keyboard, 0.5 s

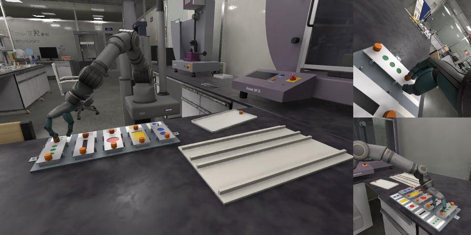R -391 263 559, -7 100 -3, -93 -8 -36, 25, tips 13 21 104, 17 58 105, 4 57 105. Base. Camera 1112, 0 35 94, 100 1 0

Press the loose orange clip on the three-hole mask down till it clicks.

> a9 f13 s4 index 1 0 0 middle -1 0 0
